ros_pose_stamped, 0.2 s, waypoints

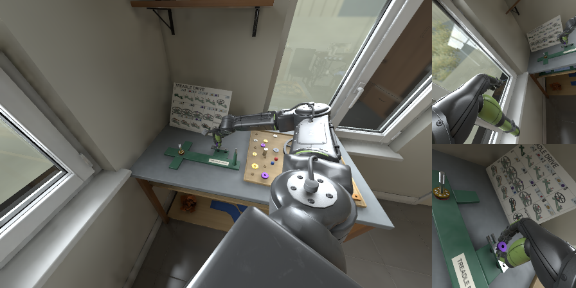R 475 -519 73, -1 -4 -100, 88 -47 1, 19, tips 15 28 124, 24 61 125, 7 63 125, -10 43 56, -22 42 50. L 206 270 500, 24 -11 -97, -87 43 -26, 96, tips 15 12 123, 21 -106 124, 4 -106 125, -13 -107 122, -28 -104 102. Base. Head -48 42. Camera 76 -63 617, 50 -55 -67, -74 -67 0
right_pose: {position: {x: 0.4745, y: -0.5192, z: 0.0733}, orientation: {x: 0.857, y: 0.515, z: -0.014, w: 0.012}}
right_gripper: {position: 0.0187}
right_thumb: {thumb_x: 0.0153, thumb_y: 0.0284, thumb_z: 0.1240}
right_index: {index_x: 0.0237, index_y: 0.0607, index_z: 0.1252}
right_middle: {middle_x: 0.0066, middle_y: 0.0634, middle_z: 0.1250}
right_ring: {ring_x: -0.0100, ring_y: 0.0431, ring_z: 0.0559}
right_little: {little_x: -0.0220, little_y: 0.0421, little_z: 0.0505}
left_pose: {position: {x: 0.2056, y: 0.2702, z: 0.4996}, orientation: {x: -0.523, y: 0.842, z: -0.109, w: 0.073}}
left_gripper: {position: 0.0960}
left_thumb: {thumb_x: 0.0151, thumb_y: 0.0120, thumb_z: 0.1231}
left_index: {index_x: 0.0211, index_y: -0.1057, index_z: 0.1242}
left_middle: {middle_x: 0.0040, middle_y: -0.1062, middle_z: 0.1253}
left_ring: {ring_x: -0.0126, ring_y: -0.1069, ring_z: 0.1215}
left_little: {little_x: -0.0282, little_y: -0.1044, little_z: 0.1022}
base: {forward: 0.0000, left: 0.0000, turn_left: 0.000}
head: {pan: -0.836, tilt: 0.734}

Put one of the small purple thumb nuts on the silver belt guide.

right_pose: {position: {x: 0.4766, y: -0.5185, z: 0.0723}, orientation: {x: 0.857, y: 0.515, z: -0.014, w: 0.012}}
right_gripper: {position: 0.0041}
right_thumb: {thumb_x: 0.0159, thumb_y: 0.0382, thumb_z: 0.1215}
right_index: {index_x: 0.0224, index_y: 0.0560, index_z: 0.1240}
right_middle: {middle_x: 0.0064, middle_y: 0.0584, middle_z: 0.1231}
right_ring: {ring_x: -0.0101, ring_y: 0.0433, ring_z: 0.0558}
right_little: {little_x: -0.0214, little_y: 0.0413, little_z: 0.0508}
base: {forward: 0.0001, left: 0.0000, turn_left: 0.000}
